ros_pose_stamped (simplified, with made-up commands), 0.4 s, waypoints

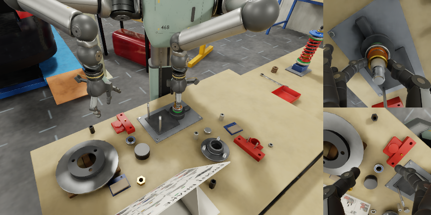R 373 -341 191, -1 0 -100, -91 41 1, 63, tips 0 -41 145, 23 103 129, 0 40 146, -23 103 129. L 268 -7 94, 1 3 -100, 99 -12 1, 29, tips 0 25 145, 23 -82 144, 0 -22 146, -23 -82 144. Base. Camera 968 -192 707, -73 11 -67, 14 99 1
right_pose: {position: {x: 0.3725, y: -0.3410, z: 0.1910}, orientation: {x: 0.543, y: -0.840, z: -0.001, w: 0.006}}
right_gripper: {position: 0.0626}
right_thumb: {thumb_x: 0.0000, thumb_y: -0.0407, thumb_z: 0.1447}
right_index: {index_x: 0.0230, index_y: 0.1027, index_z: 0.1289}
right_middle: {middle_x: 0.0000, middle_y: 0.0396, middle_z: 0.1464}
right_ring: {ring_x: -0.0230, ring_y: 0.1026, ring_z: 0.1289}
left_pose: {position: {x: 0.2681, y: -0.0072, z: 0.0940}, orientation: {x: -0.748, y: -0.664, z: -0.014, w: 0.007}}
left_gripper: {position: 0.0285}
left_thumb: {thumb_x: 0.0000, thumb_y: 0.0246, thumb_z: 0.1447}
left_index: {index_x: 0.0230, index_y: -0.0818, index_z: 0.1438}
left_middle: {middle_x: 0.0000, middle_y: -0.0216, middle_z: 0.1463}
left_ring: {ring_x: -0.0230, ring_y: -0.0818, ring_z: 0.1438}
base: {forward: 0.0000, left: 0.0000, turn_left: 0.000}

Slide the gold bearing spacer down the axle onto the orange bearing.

right_pose: {position: {x: 0.3722, y: -0.3414, z: 0.1910}, orientation: {x: 0.543, y: -0.840, z: -0.001, w: 0.006}}
right_gripper: {position: 0.0631}
right_thumb: {thumb_x: 0.0000, thumb_y: -0.0407, thumb_z: 0.1446}
right_index: {index_x: 0.0230, index_y: 0.1019, index_z: 0.1294}
right_ring: {ring_x: -0.0230, ring_y: 0.1019, ring_z: 0.1294}
left_pose: {position: {x: 0.2681, y: -0.0072, z: 0.0920}, orientation: {x: -0.747, y: -0.665, z: -0.008, w: 0.001}}
left_gripper: {position: 0.0142}
left_thumb: {thumb_x: 0.0000, thumb_y: 0.0211, thumb_z: 0.1437}
left_index: {index_x: 0.0230, index_y: -0.0814, index_z: 0.1439}
left_middle: {middle_x: 0.0000, middle_y: -0.0170, middle_z: 0.1453}
left_ring: {ring_x: -0.0230, ring_y: -0.0814, ring_z: 0.1439}
base: {forward: 0.0001, left: 0.0004, turn_left: 0.000}
